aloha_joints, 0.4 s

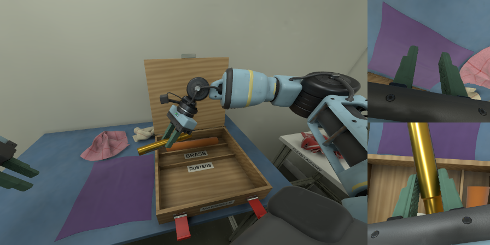R joints 137 49 -105 103 -54 59 -46, 514 -140 153, 0 58 -81, 100 0 0, 27. L joints 141 46 -109 90 117 -78 -51, 553 238 153, -1 -26 -97, 100 -1 0, 30. Torso joints 381. Base. Head -28 35. Camera 201 -41 461, 72 -39 -57, -47 -88 0
[2.470, 0.807, -1.907, 1.579, 2.045, -1.359, -0.892, 0.27, 2.383, 0.854, -1.832, 1.791, -0.950, 1.033, -0.797, 0.24, 0.381, 0.000, 0.000, 0.000, -0.489, 0.610]

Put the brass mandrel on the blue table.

[2.469, 0.808, -1.907, 1.579, 2.045, -1.359, -0.891, 0.27, 2.384, 0.855, -1.830, 1.789, -0.947, 1.035, -0.799, 0.00, 0.381, -0.007, 0.066, -0.121, -0.488, 0.610]
